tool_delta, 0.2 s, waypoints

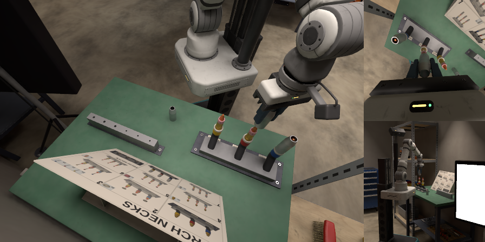R 220 359 241, -1 100 1, -97 0 -24, 30. Base. Camera 609, 1 84 54, 100 -1 0

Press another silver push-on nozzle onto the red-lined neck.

R496499507500499500472 B500500500
